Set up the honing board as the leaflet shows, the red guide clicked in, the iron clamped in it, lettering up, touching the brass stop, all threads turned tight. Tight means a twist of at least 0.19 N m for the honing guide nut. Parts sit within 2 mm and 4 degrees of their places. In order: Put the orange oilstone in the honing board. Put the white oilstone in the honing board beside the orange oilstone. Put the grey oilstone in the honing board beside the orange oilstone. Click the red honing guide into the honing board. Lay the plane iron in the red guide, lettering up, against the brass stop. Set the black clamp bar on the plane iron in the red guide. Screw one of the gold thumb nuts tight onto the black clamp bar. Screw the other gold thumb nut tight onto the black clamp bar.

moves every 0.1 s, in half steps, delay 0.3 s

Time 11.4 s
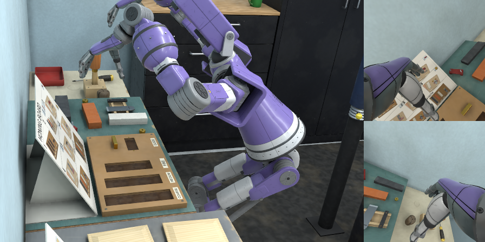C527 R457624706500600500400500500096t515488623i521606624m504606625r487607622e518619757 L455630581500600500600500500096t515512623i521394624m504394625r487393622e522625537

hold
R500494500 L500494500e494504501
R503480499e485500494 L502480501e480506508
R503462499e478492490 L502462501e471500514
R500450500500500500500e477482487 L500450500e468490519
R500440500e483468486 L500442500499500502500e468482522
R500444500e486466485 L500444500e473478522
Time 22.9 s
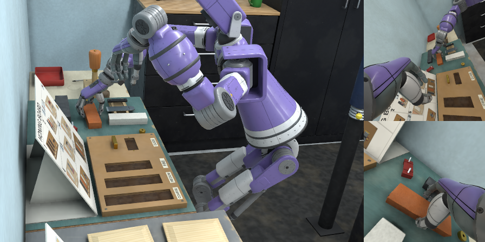C527 R434700649501600500406501467044t515517624i524576625m506577626r490540562e490635723 L478620554500600500565500424029t515475624i521431626m504431625r488430622e539626527

R543408498r500501497e508450520
R564438498e512464528
R565470501e509478518
R550486501r500501499e507490515
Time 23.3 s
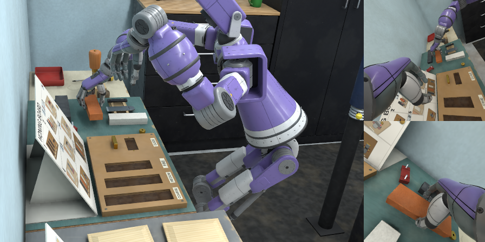C527 R437685649500600500406500467044t515517624i523576625m506576625r490540559e491626727 L478620554500600500565500424029t515475624i521431626m504431625r488430622e540626527

R527496499e505496511
Re500500500
Rt502530492r500501499
hold
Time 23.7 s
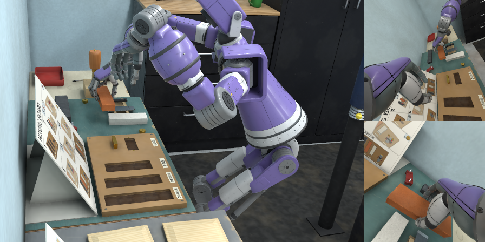C527 R447680649500600500406500467044t515517624i523576625m506576625r490542557e493623730 L478620554500600500565500424029t515475624i521431626m504431625r488430622e540626527

R500494500
B500501506
B501501516
R501496498 B501502528
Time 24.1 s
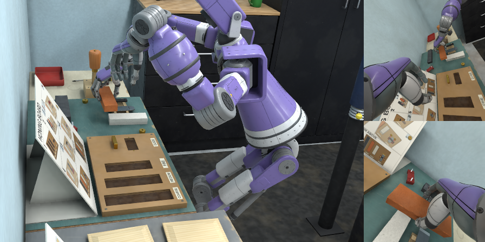C527 R449680649500600500406501467044t515517624i523576625m506576625r490543556e493624730 L478620554500600500565500424029t515475624i521431626m504431625r488430622e539626527

B502504540
B502505550
B502506560
B502506569
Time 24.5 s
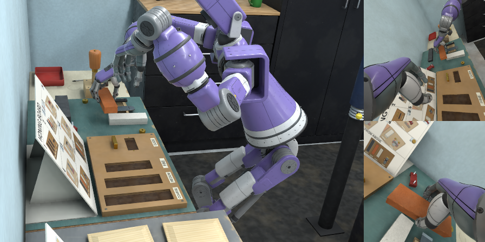C527 R448680641501600500408501462044t515517624i523576625m506576625r490543556e487624723 L483620548500600500569500427029t515475624i521431626m504431625r488430622e548626523

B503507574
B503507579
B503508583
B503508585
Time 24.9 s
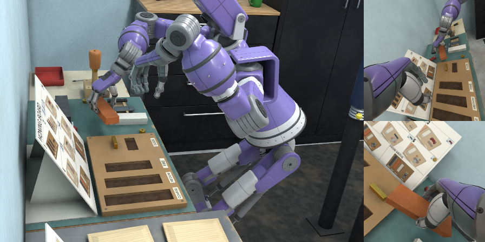C527 R451680615500600500416501446044t515517624i523576625m506576625r490543556e474624701 L501620530500600500580500440029t515475624i521431626m504431625r488430622e571626516

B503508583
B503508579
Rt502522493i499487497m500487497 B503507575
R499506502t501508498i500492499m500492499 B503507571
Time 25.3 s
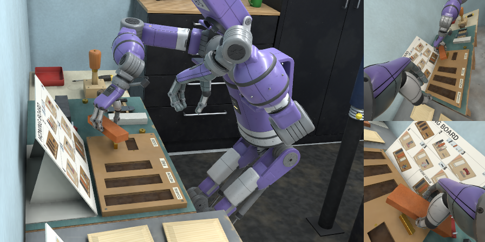C527 R460680586500600501429501430044t515517624i523576625m506576625r490543556e466623678 L527620512500600500591500458029t515475624i521431626m504431625r488430622e594626514

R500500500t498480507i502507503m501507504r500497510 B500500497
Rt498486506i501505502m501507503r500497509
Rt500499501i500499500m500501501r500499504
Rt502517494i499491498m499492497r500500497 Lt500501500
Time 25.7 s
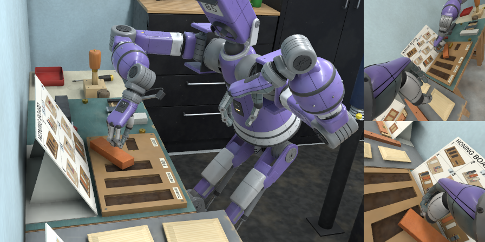C527 R477680556500600501447501415000t517547617i522558623m506557621r490543556e462623649 L559620499500600500598500481029t515475624i521431626m504431625r488430622e622626516

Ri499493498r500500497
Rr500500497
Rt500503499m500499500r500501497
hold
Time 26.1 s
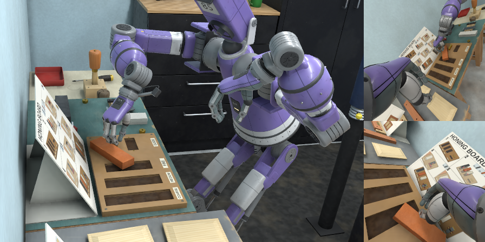C527 R471679565500600500441500419000t517545619i523557623m506558622r490540561e462623657 L548620503500600500596500473030t515476624i521431626m504431625r488430622e615626515

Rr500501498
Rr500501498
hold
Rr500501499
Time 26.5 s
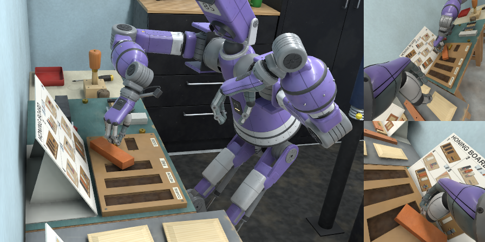C527 R471679565500600500441501419000t517547618i522557623m505556621r490541558e462623656 L549620503500600500596500473030t515476624i521431626m504431625r488430622e615626515

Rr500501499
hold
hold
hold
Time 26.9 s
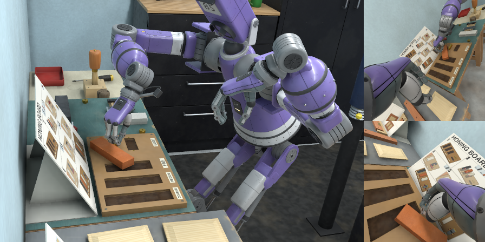C527 R471679564500600501441501419000t517547618i522557623m505556621r490543556e462623656 L549620503500600500596500473030t515476624i521431626m504431625r488430622e615626515

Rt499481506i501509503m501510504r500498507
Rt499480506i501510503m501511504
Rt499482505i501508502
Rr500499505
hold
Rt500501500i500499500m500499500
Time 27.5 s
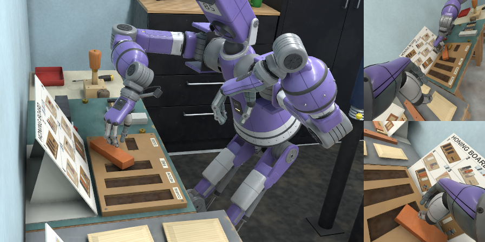C527 R471679564500600501441501419022t516529624i523566626m506566625r490541562e462623656 L549620503500600500596500473030t515476624i521431626m504431625r488430622e615626515

R494498508500502500500t500496500i500504500m500504500
R484492523500506500500t500491500i500510500m500510500
R473504540500512500500t500485500i500515500m500515500
R465530551500518500500t500483500i500516500m500517500
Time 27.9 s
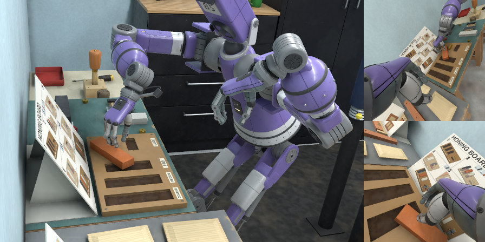C527 R471679565500600501441501419025t515527625i524567626m506566625r490540566e462623656 L549620503500600500596500473030t515476624i521431626m504431625r488430622e615626515

R472548544500516500500t500486500i500513500m500513500
R484544523500510500500
R495530507
R499516502500502500500
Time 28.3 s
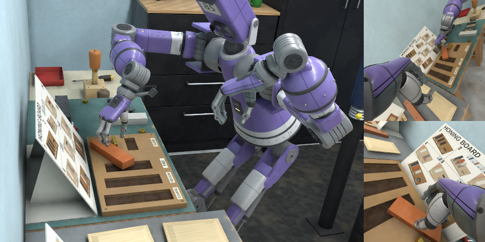C527 R465684574500600500433500426064t515507625i524587626m506587625r490540566e461626665 L549620503500600500596500473030t515476624i521431626m504431625r488430622e615626515

R500504500e500494500
hold
hold
R500502500t500498500i500501500m500499500
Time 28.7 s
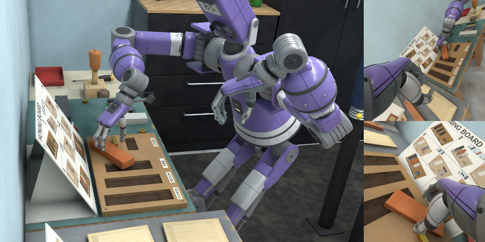C527 R464688575500600500431500427070t515504625i524589626m506589625r490540566e461628665 L549620503500600500596500473030t515476624i521431626m504431625r488430622e615626515

R500514500t500503500i500497500m500497500
R501528498t500503500
R501536498
R500534500t500499500i500502500
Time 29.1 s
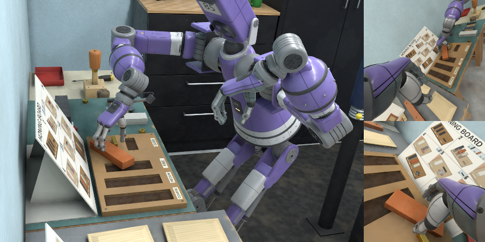C527 R464688575500600500431500427070t515503625i524589626m506588625r490540566e461628665 L549620503500600500596500473030t515476624i521431626m504431625r488430622e615626515

R500522500t500506500i500498500m500496500r500500499
R500508500499500502500t500500499i500499500m500499500r500501500
Rt500503500m500498500
Rt500499500m500502500
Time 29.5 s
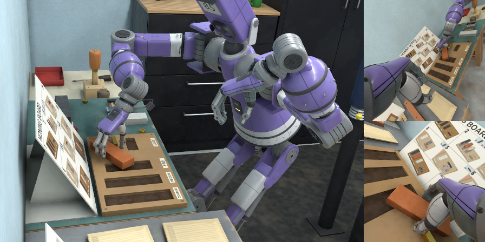C527 R464695574500600500431500427065t515506625i524588626m506585625r490540566e461632664 L549620503500600500596500473030t515476624i521431626m504431625r488430622e615626515

Rt500503500i500499500m500497500
Rt500508500i500493500m500492500r500499500
Rt500511500i500490500m500488500
Rt500511500i500489500m500488500
Rt500502500i500488500m500500499
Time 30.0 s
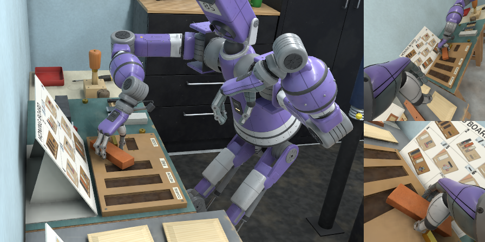C527 R464695574500600500431500427060t515510625i524585626m506583625r490541566e461632664 L549620503500600500596500473030t515476624i521431626m504431625r488430622e615626515

Rt500505499i500498499m500496498
Rt501517497i499494498m500491497r500500498
Rt502528493i498489497m499486496r500500497
R500496500t502529493i499487497m499485496r500500497
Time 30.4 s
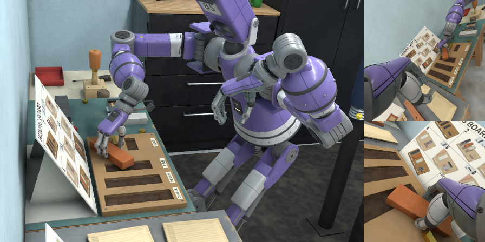C527 R464695574499600500431499427047t515515625i524576626m507577626r490540566e461632664 L549620503500600500596500473030t515476624i521431626m504431625r488430622e615626515

R501478498500498500500t502529492i499485497m499483495r500500497
R502458497500494500500r500500497
R509444484498482499500m500484496r500500497
R515444474498468499500r500500497e501466496
